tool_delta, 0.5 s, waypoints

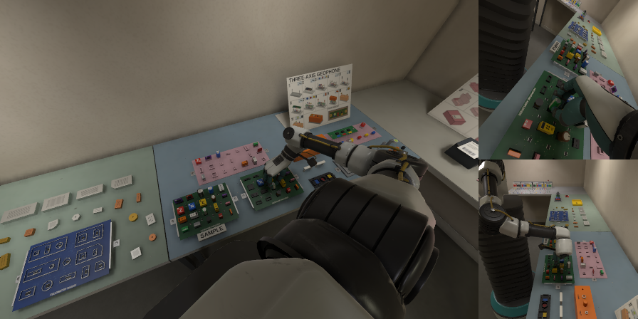R 147 689 412, 3 98 -17, -94 -4 -34, 7, tips 16 37 122, 25 62 126, 5 57 125, -10 43 56, -22 42 51. Base. Head -41 52. Camera 737, 0 78 62, 100 0 0

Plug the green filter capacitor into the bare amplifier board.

R500497514500500500493t502519493i497485494m500488494r500500500l500500500 B500500500
